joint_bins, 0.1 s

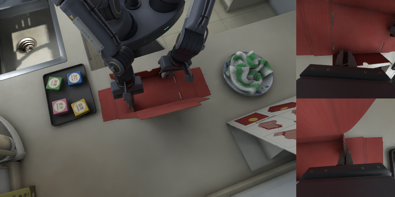R joints 39 14 27 120 -56 35 51, 421 -347 17, 30 -14 -94, -41 -91 0, 2. L joints -33 56 14 75 -14 64 27, 416 -158 35, -15 -17 -97, -39 -89 22, 14. Torso joints 393. Base. Camera 659 -453 748, -27 22 -94, 63 78 0

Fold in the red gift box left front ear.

128 128 128 128 128 128 128 0 128 128 128 128 128 128 128 32 128 128 128 128
